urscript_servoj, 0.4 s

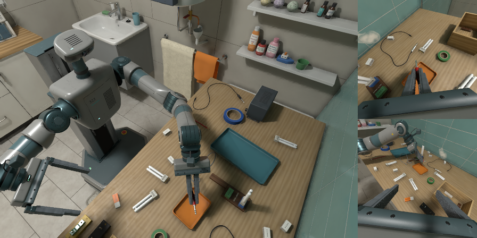R joints 30 83 20 124 -71 85 8, 466 -412 238, 62 43 -65, 57 -82 -1, 128. L joints 86 -9 -52 55 -119 80 1, 788 -212 108, 36 -49 -79, -80 -60 0, 11. Torso joints 460. Base. Camera 869 -460 884, -33 56 -76, 86 50 0
servoj([0.5302, 1.4447, 0.3407, 2.1557, -1.2375, 1.4865, 0.1400]) # right
rq_move(0) # right
servoj([1.4951, -0.1519, -0.9066, 0.9526, -2.0823, 1.3971, 0.0209]) # left
rq_move(232) # left
set_torso([0.460])
set_base([0.000, 0.000, 0.0000])

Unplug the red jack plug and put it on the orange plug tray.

servoj([0.5301, 1.4436, 0.3415, 2.1561, -1.2376, 1.4870, 0.1403]) # right
servoj([1.4868, -0.1669, -0.9119, 0.9248, -2.0800, 1.3875, 0.0016]) # left
rq_move(254) # left
